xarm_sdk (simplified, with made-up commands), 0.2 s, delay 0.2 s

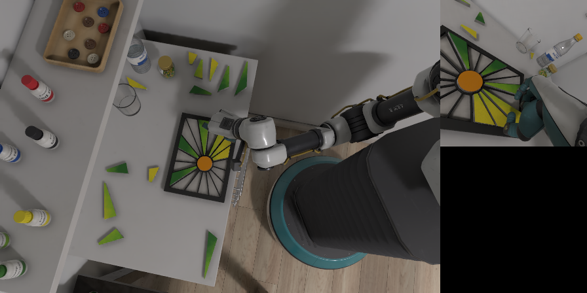R 437 -351 36, -2 -8 -100, 70 -71 4, 16, tips 17 26 106, 17 69 107, 7 44 73, -10 40 64, -22 41 57. Base. Camera 529 -74 1038, -8 -23 -97, -94 33 -1
arm.set_servo_cartesian([436.9, -351.5, 35.7, 177.8, 4.1, 44.7])
arm.set_gripper_position(138)
arm.move_thumb(17.0, 25.5, 106.0)
arm.move_index(17.1, 68.7, 107.3)
arm.move_middle(6.7, 43.5, 72.6)
arm.move_ring(-9.7, 40.1, 64.1)
arm.move_little(-22.0, 40.6, 56.7)
base.move(0.0, 0.0, 0.0)

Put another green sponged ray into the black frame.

arm.set_servo_cartesian([442.1, -417.8, 36.2, 177.5, 6.1, 83.6])
arm.set_gripper_position(140)
arm.move_thumb(17.3, 25.3, 106.0)
arm.move_index(17.1, 68.8, 107.3)
arm.move_middle(6.7, 43.5, 72.9)
arm.move_ring(-9.7, 40.2, 65.6)
arm.move_little(-21.0, 38.6, 59.8)
base.move(0.0, -0.1, 0.0)
